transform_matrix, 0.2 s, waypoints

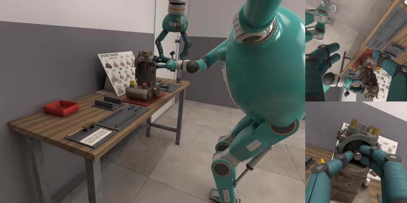R 555 -17 919, 100 1 3, -1 -93 38, 11, tips 0 -14 145, 12 14 146, -12 14 146. L 327 326 1003, 11 -24 -97, 91 42 0, 63, tips 0 41 145, 12 -39 147, -12 -39 147. Base. Camera 82 1025 1063, 39 -86 -33, -90 -43 4
right matrix: -0.033 -0.006 0.999 0.555 0.378 -0.926 0.007 -0.017 0.925 0.378 0.033 0.919; gripper: 0.011; thumb: 0.000 -0.014 0.145; index: 0.012 0.014 0.146; middle: -0.012 0.014 0.146
left matrix: -0.405 0.907 0.112 0.327 0.876 0.421 -0.236 0.326 -0.261 0.002 -0.965 1.003; gripper: 0.063; thumb: 0.000 0.041 0.145; index: 0.012 -0.039 0.147; middle: -0.012 -0.039 0.147
base: 0.000 0.000 0.000

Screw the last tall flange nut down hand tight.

right matrix: -0.032 -0.006 0.999 0.546 0.378 -0.926 0.006 -0.017 0.925 0.378 0.032 0.919
left matrix: -0.403 0.908 0.115 0.326 0.876 0.419 -0.238 0.326 -0.264 0.005 -0.964 1.003; gripper: 0.064; index: 0.012 -0.040 0.147
